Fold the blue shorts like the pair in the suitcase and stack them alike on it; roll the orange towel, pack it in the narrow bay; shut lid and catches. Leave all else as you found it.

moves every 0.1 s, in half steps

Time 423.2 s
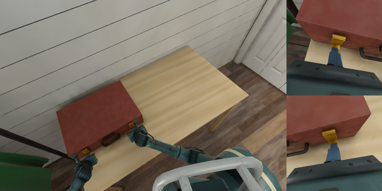C557 R467735335469578554587500550000e552712284 L397735295469578554587500550000e402666197

hold
hold
hold
R493520513
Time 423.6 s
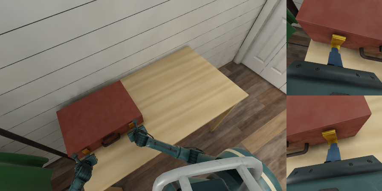C557 R467735336469578554587500550000e552712285 L397735295469578554587500550000e402666197

hold
R491522514
hold
hold
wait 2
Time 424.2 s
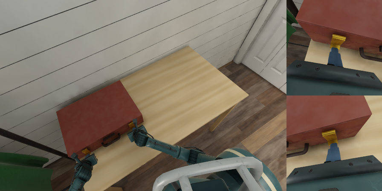C557 R467735336469578554587500550000e552712285 L397735295469578554587500550000e402666197

R496516507 L499512504
R499508501 L501506499
R504498493 L504496490
R510488485 L510486482
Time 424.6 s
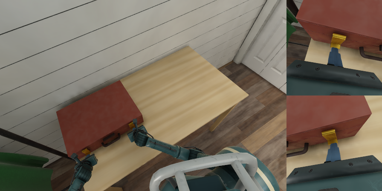C557 R467735335469579553587500550000e553712284 L398735294470579554587500550000e401665196

R513478479 L510476479
R513476476 L510476479
R512480480 L509482483
R509484486 L507486485
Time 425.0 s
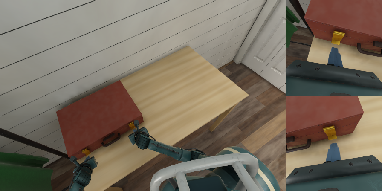C557 R470730331469579553587500550000e554713282 L400730290470579553587500549000e401662192

R504490493 L504492490
hold
hold
R500500500
R501498499500500500509 L500500500501500501509
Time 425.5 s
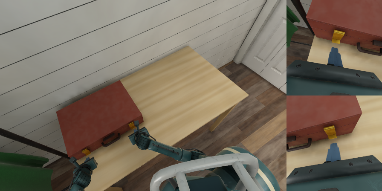C557 R470729330469579553587500550000e554713282 L400729289469579554587500550000e401661190

R510494499504500501500 L497494494503500503500
R520488500506500503514 L495488486506500503517
R530484499507500504500 L493482479507500504500
R534482498507502504509 L492480474507500504509
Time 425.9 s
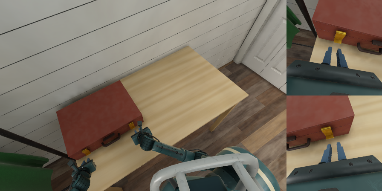C557 R475726330467576557587500550022e558715281 L399727285467576557587500550022e401658187

R537480498507500504500 L492478472507500504500
R541476499507500504509 L491476470508500503509
R545474498507500504500e542506504 L491474467508500503500
R545474498508500503509 L491474467507500504509
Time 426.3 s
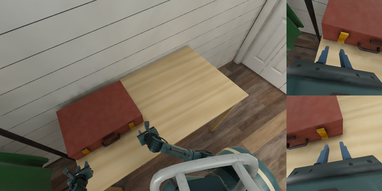C557 R484721329465572560587500550039e567716281 L397721279465571561587500550039e403652179

R545474498508500503500 L489474469507500504500
R544474497507502504509 L489476469507500504509
R542476498506502503500 L489476469507500504500
R540478498506500503509 L491476470506500503509
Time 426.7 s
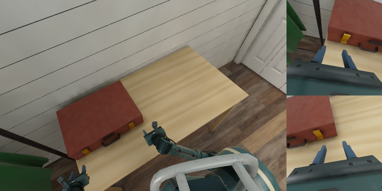C557 R493716328464568564587500549057e575717280 L395716272463567564587500550057e405644173

R535480499507500504500 L492478472506500503500
R533482499507500504509 L492482474507500504509
R525484500508500503500 L493486481507500504500
R520488500508500503500 L496488487507500504500
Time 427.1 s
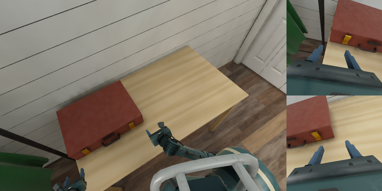C557 R499712328461563568587500550070e582717279 L393712268461563567587500550070e407638168

R510494499 L496492493
hold
hold
hold
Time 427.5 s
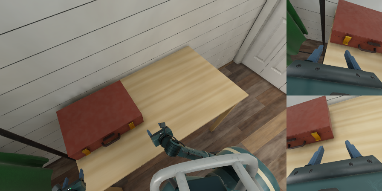C557 R500711328461562568587500550070e584717279 L393711267461562568587500550070e408636167

hold
hold
hold
hold
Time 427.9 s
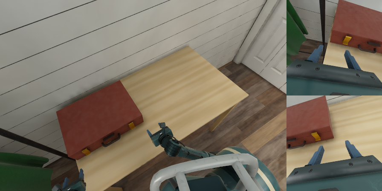C557 R500711328461562568587500550070e584717279 L393711267461562568587500550070e408636167

hold
hold
hold
hold
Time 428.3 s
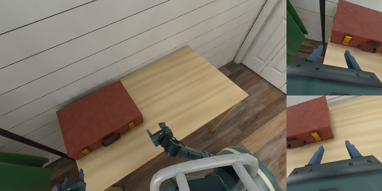C557 R500711328461562568587500550070e584717279 L393711267461562568587500550070e408636167

done
